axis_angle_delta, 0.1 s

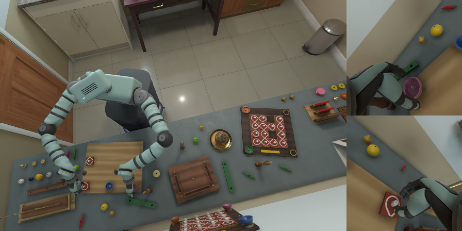R 725 -98 54, 0 0 -100, 100 0 0, 28, tips 13 19 104, 20 60 105, 5 60 105. L 666 240 53, 0 0 -100, -96 -27 0, 67, tips 12 1 104, 20 -79 106, 5 -79 105. Base. Camera 536 558 1182, -33 -12 -94, -18 98 -7

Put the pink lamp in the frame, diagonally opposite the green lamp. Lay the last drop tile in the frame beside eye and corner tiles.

right position: -0.1 0.0 -0.6; gripper: 2.3; thumb: 0.0 0.4 0.0; index: 0.0 -0.4 0.0; middle: 0.0 -0.5 0.0
left position: 0.0 -0.1 -0.7; gripper: 6.1; thumb: 0.0 -0.5 0.0; index: 0.0 0.4 0.0; middle: 0.0 0.5 0.0
base: 0.0 0.0 0.0
